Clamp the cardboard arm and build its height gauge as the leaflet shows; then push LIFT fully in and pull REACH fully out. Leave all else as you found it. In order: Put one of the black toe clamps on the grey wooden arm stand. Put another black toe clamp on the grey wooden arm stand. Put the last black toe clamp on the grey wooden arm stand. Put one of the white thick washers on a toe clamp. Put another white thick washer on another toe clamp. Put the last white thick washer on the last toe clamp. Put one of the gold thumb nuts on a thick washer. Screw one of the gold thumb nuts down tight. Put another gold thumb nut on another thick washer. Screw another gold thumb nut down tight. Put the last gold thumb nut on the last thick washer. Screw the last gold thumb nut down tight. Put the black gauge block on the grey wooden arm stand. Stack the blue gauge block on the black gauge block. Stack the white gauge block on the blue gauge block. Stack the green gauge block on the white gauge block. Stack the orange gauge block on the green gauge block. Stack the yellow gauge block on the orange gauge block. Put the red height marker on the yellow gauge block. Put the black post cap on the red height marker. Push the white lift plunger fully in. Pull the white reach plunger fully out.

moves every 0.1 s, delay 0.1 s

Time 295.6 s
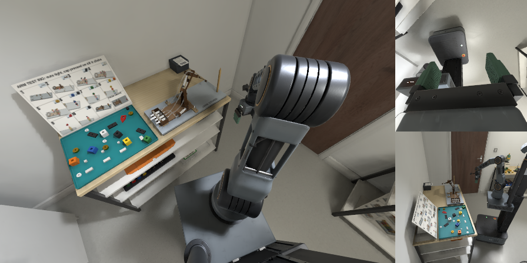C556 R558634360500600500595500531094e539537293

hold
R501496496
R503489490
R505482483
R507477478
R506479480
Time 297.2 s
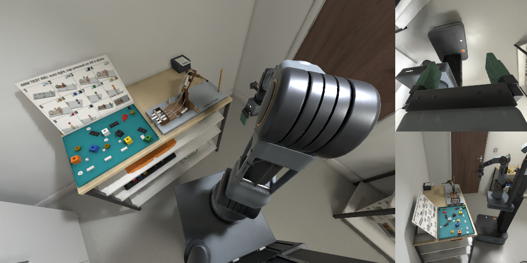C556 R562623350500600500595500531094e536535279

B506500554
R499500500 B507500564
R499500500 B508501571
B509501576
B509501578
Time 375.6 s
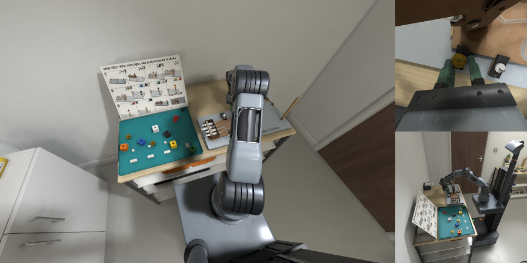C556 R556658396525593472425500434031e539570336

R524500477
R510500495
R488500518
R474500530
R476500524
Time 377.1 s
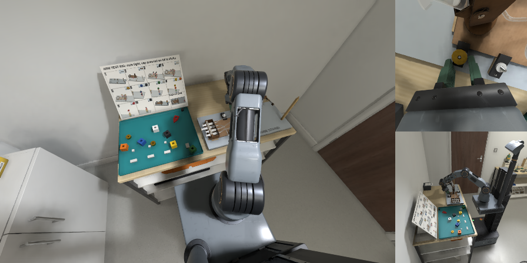C556 R555658397526593473428500431030e538571337

R527500469
R524500476
R510499495
R488499519
R473500531
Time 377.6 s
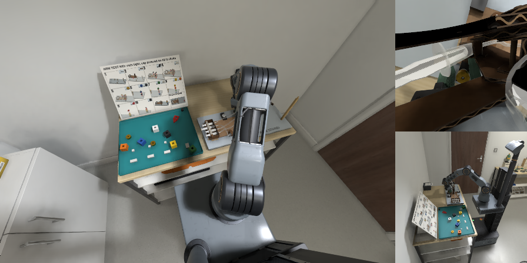C556 R563658390526593473427500431030e541565333

R476500524
R490500506
R512500481
R527500469
R524500476
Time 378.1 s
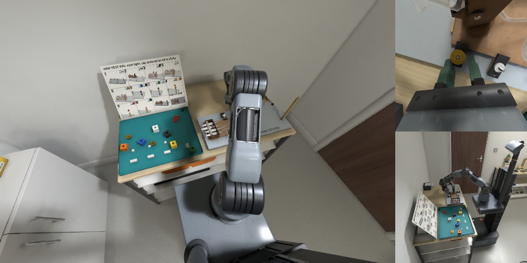C556 R559658393526593473428500431030e540566334

R510499495
R488500519
R473501531
R475500525
R490500506
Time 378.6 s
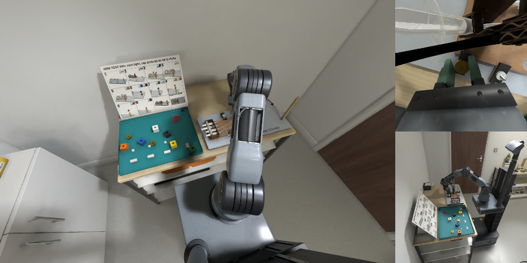C556 R556658397526593473428500431030e538571337

R512500481
R527500469
R523500476
R510499495
R488500519
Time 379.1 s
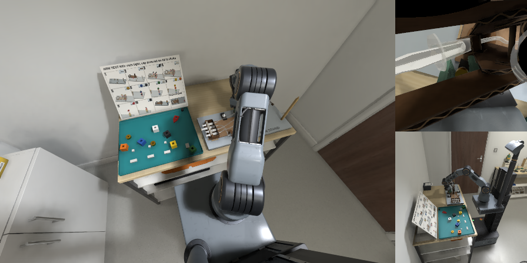C556 R562658389526593473427500431030e541565333

R473500532
R476500525
R490500505
R512500481
R526500469
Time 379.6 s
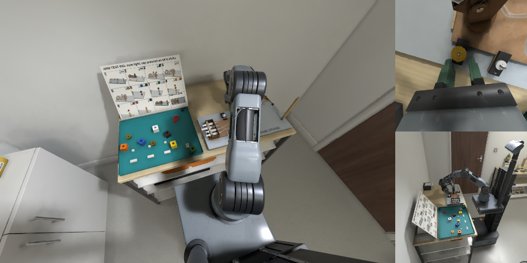C556 R555658396526593473428500431030e539569336

R523500477
R510499495
R488500519
R474500531
R480500521
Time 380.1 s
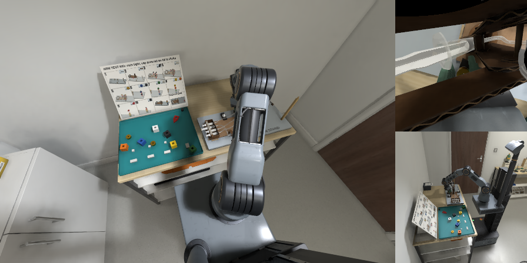C556 R559658394526593473427500431030e539570337

R495500503
R503500495
hold
hold
hold
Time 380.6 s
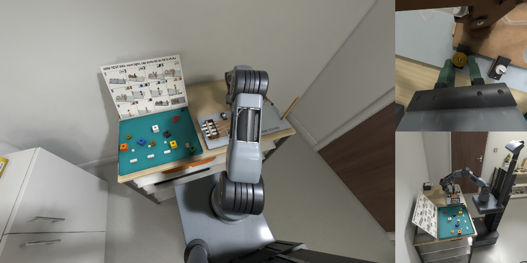C556 R556658396526593473427500431030e539570336

R495499502
R494499502
R509500487
R525500472
R523499477
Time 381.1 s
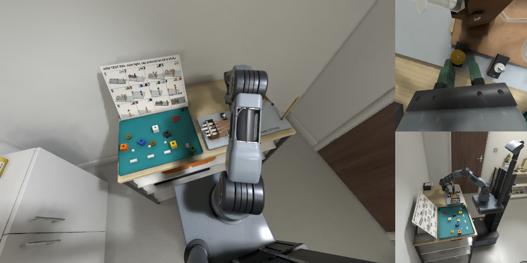C556 R557658394526593473428500431030e539569335

R510499494
R488500518
R474501531
R476501524
R490500505
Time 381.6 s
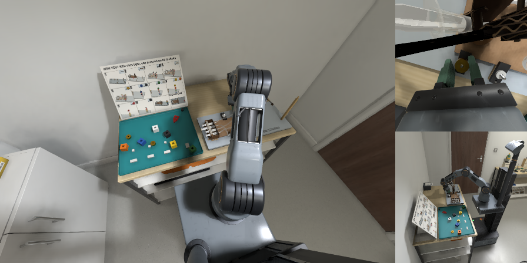C556 R557658396526593473427500431030e539570337

R512499481
R527500469
R524500476
R510500494
R488500519
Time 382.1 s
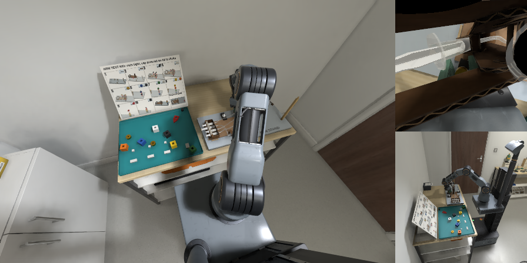C556 R562658389526593473427500431030e541565333

R473500532
R476500524
R490501504
R512500481
R527499469
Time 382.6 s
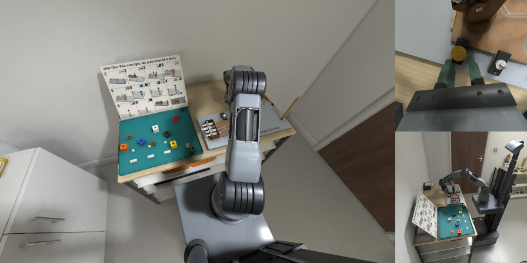C556 R555658396526593473428500431031e538569336

R524500476
R510500494
R488500518
R474500530
R480500522
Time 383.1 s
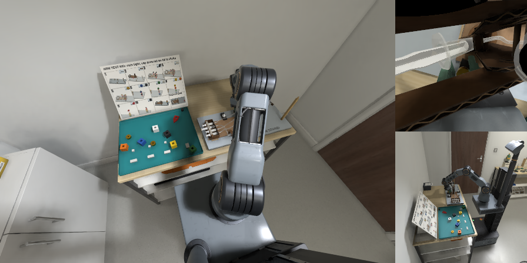C556 R561658392526593473427500431031e540567335

R495501504
R503500495
hold
hold
hold
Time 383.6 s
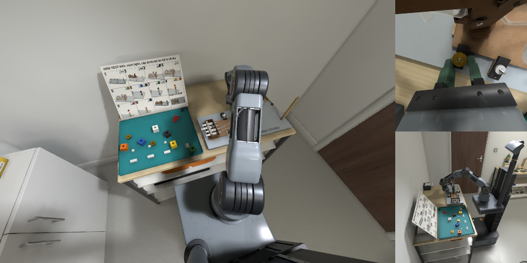C556 R556658396526593473427500431030e539570336

R501499498500492500500
R503500496500485500500
R504500495500481500500
R505500495500481500500
R505499496500481500500
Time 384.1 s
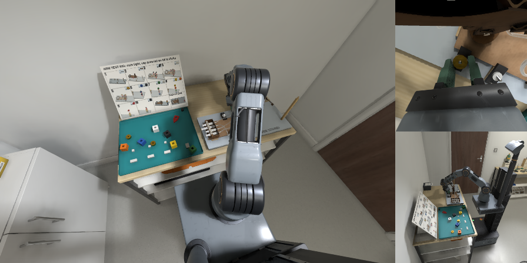C556 R558658394531593479444500417030e538566334

R505499497500483500500
R504500498500489500500
hold
hold
R499500501500500500491
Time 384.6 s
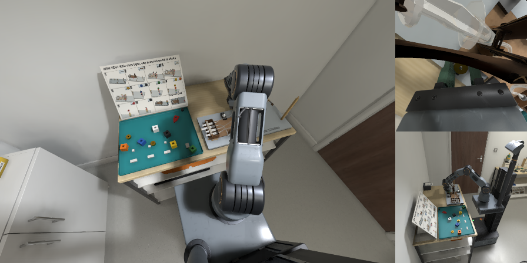C556 R559658393535593486462500408030e538563332

hold
R500500500
hold
hold
R500500499500500500491
hold
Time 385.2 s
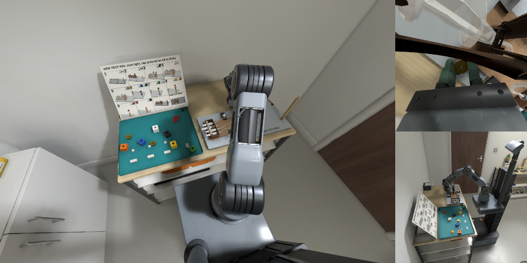C556 R559658393535593486462500408027e538563332

hold
R500500499500507500500
R500500499500514500500
R500500499500517500500
R500500499500517500500
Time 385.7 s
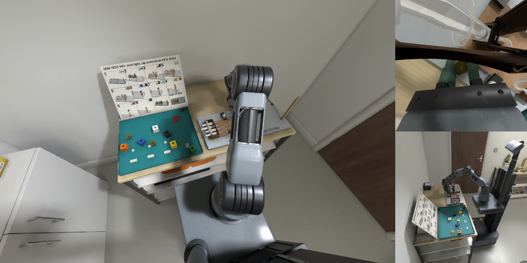C556 R559658393532593482450500413026e538564332

R500500499500516500500
R499500499500517500500
R499500499500518500500
R499500499500517500500
R500500500500495500500
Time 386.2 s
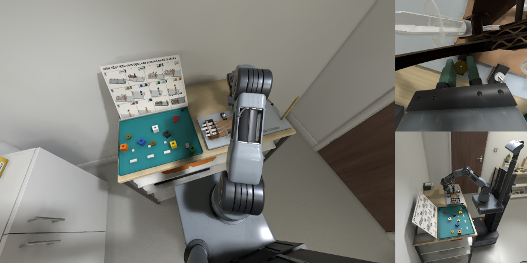C556 R559658393525593472426500433025e540568335

hold
hold
hold
hold
R500500500500505500500
R500500499500512500500
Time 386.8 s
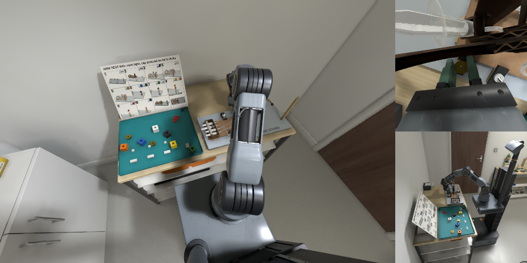C556 R559658393527593475432500427025e539567335

R500500499500517500500
R500500499500518500514
R500500499500512500511
R500500499500506500500
hold
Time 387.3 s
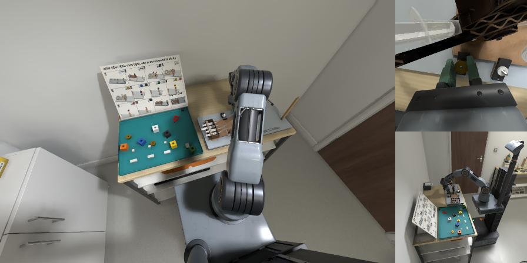C556 R559658393521593469418500443025e541569336

hold
hold
hold
hold
R496490503
R491481505500499500500
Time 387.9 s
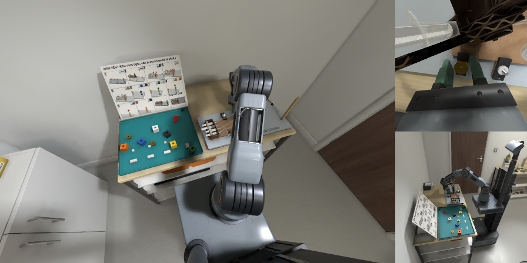C556 R559657393521593469417500445036e541569336

R478477502500494500500
R465480494500490500500
R453485487500485500500
R446490482500481500500
R444495479500480500500
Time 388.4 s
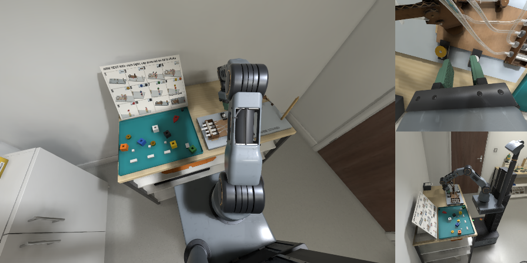C556 R542648390526593473428501431036e533562331

R444498478500480500500
R444500477499481500500
R444501476499481501500
R444502475500481501500
R444504474500481501500
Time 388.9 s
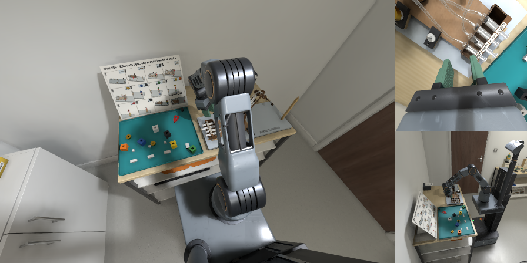C556 R513647377534593484457500410036e519553320

R444505474499481500500
R444506475499481500500
R444506474500480501500
R445507474500478501500
R445508474500476500500
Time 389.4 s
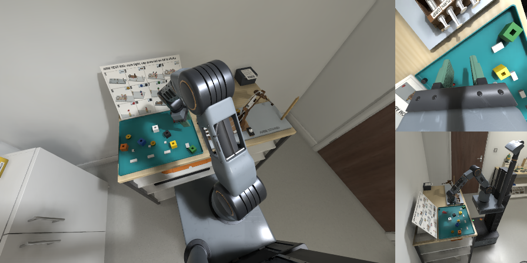C556 R484650362537593497492500400036e506551312

R446509474499476500500
R446510474499475501500
R447510474500474501500
R450510475500479500500
R453509477500485500500
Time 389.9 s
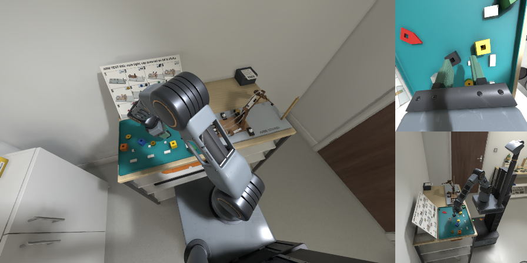C556 R456655348535593514537500407036e492554304

R464508483500492501500
R477505489
R489503495
hold
R500500500
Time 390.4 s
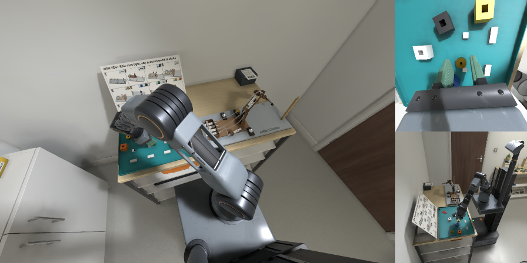C556 R443658341533593517546500411036e483559300

hold
R500501500
R501511502
R501521503
R501524503
R500519501
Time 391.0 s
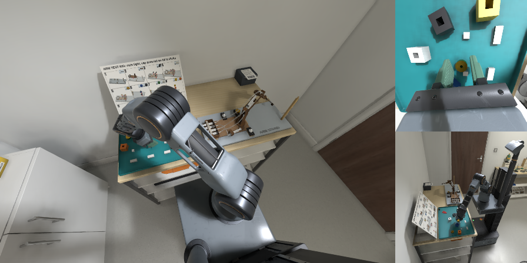C556 R443664341533593517546500411036e482561301

R500510500500500500500
R500504500
R500500500
hold
R500500500499500500464
hold
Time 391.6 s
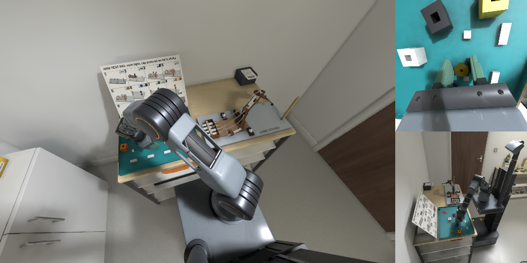C556 R443667342533593517546500411036e480564303

R500500500500500500500
hold
hold
hold
hold
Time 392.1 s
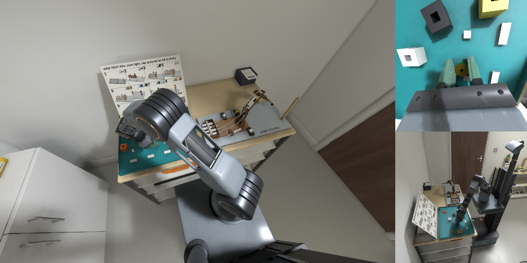C556 R443667342533593517546500411027e480564303

hold
R500490500
R502481501
R509479503500503500500
R519482506500507500500
R532480511500511500500
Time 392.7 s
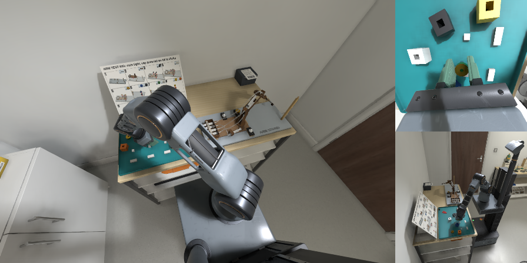C556 R445661342534593516543500410027e485559302

R543475515500514500500
R550473518500516500500
R552475519500515499500
R554478521500514499500
R555480523500513499500
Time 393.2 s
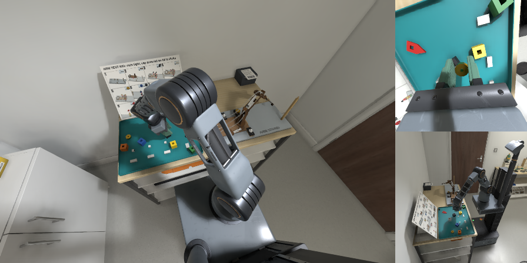C556 R466649350536593508521500402027e498550303

R556484524500512500500
R556488524500512499500
R557493525500512499500
R557498527500511499500
R558503527500510500500
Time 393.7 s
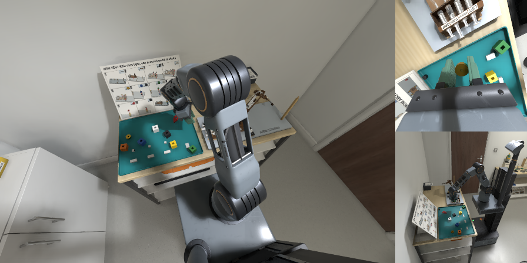C556 R495642363537593499498500400027e512545306

R556507527500509500500
R556511527500506499500
R555515527500504499500
R552516525
R545516522
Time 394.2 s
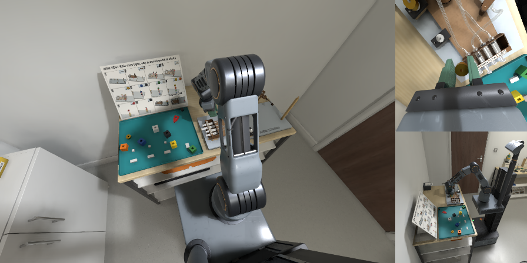C556 R527647379536593493483499401027e524550318

R535514517
R523510512
R511505506
hold
hold
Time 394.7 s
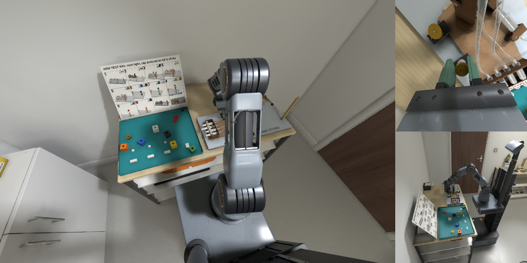C556 R540652386537593493484499401027e528554323

hold
R500502501500501500500
R500504501
R500505501
R500504501501500500500
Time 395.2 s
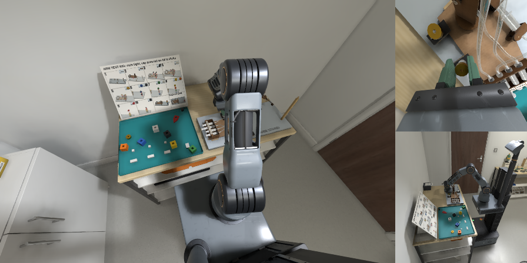C556 R540653386537593493483499401027e528555324

R499504501
R499505500
R500500500
hold
hold
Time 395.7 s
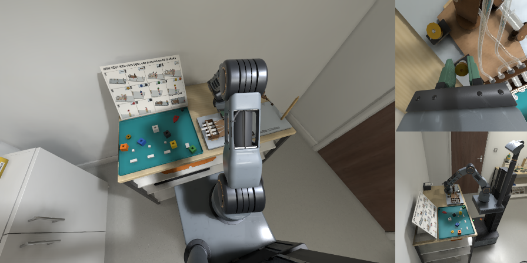C556 R540654387537593494483500401027e528555324

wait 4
R500501500
R502501499
R502502499
R501501500
R499500501499501500500
hold
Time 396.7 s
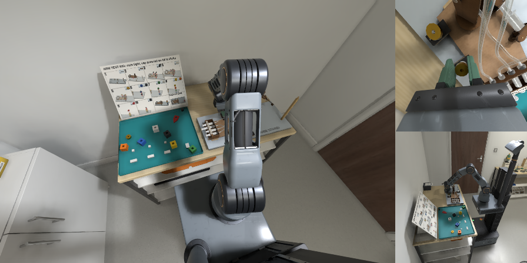C556 R540655386537593494483500401027e529555325

R499500500500500500500
R499500499
hold
R500500499
hold
R501500499
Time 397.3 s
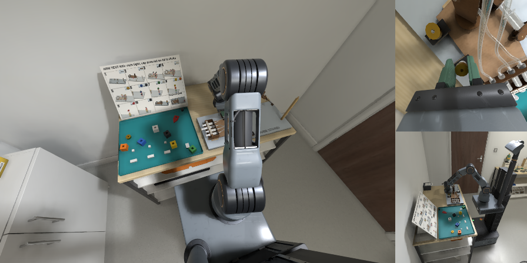C556 R540655386537593494482500402027e528555324

hold
R501499500
hold
R500500500
R500502500
R500505500
R500506500
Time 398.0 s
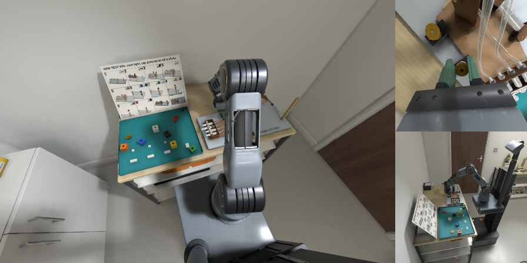C556 R540656386537593493482500402027e528556325

R500506500
R499505500
hold
hold
R500502499500508500500
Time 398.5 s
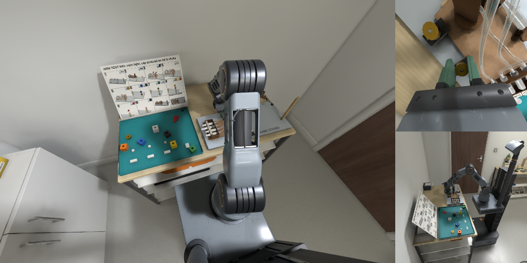C556 R540657386537593493482500402027e528556326

R500502498500516500500
R499502498500520500500
R499502498500519500500
R499502498500520500500
R499502498500520500500
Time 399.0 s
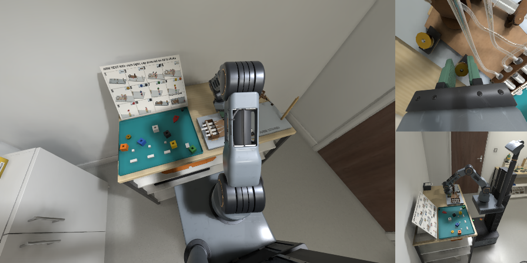C556 R540657386533593483456500410027e529558328

R499502498500520500500
R499502499500518500514
R499502499500512500503
R497502501500504500500
R487504509500494500500
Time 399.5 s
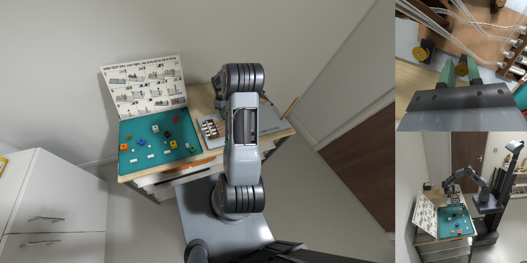C556 R539657385527593475432500426030e530561330

R480504513500487500500
R499502498500489500500
R524501481
R527500482
R510499497
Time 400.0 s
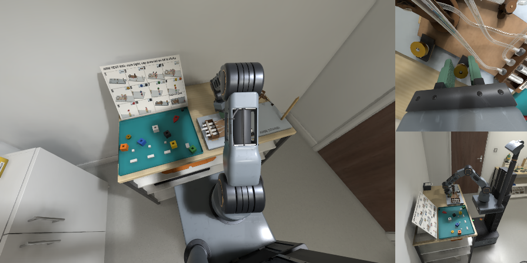C556 R542658384530593479442500418030e530559329

R485500516
R468500526
R472500519
R490500503
R515500484
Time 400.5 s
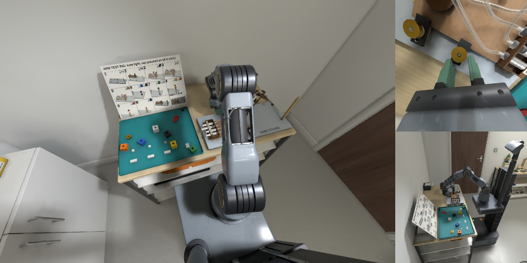C556 R533658390531593478442500418030e527564332

R532499475
R529500480
R512500496
R485500516
R467500525
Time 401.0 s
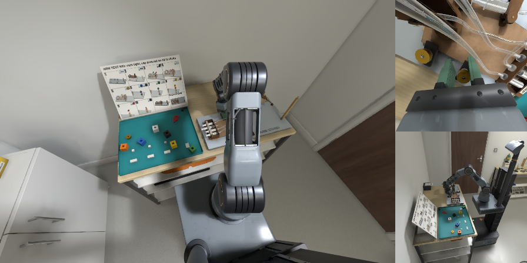C556 R542658384530593478442500418030e531559329

R471500520
R490500504
R516500484
R532499475
R528500481
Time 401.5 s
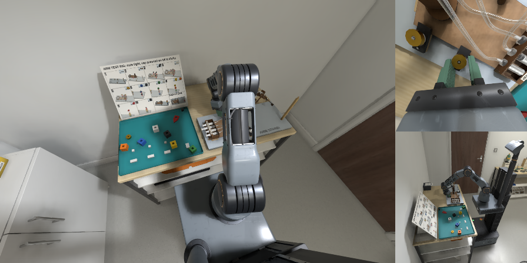C556 R538658386530593479442500418030e528562331

R510500497
R484500516
R467500526
R472500520
R490500503
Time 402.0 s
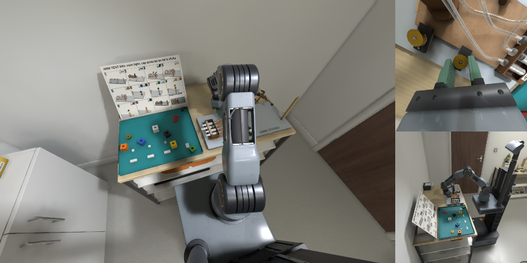C556 R535658390530593478442500418030e528563331

R515500484
R532499475
R528500481
R510500496
R485501516
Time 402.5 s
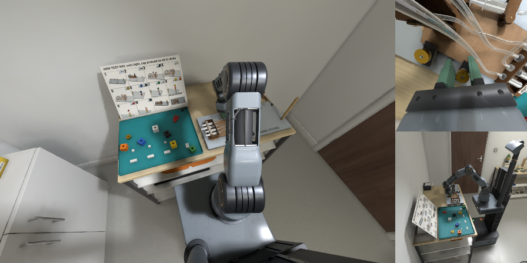C556 R543658384530593479442500418030e531559329

R468500525
R472500519
R489500504
R515500484
R532499475
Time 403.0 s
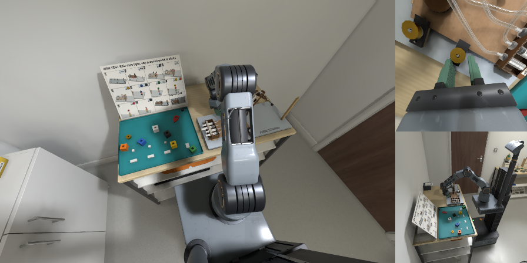C556 R534658389530593478442500418030e527563332

R528500481
R511500497
R485500516
R468500525
R472500520
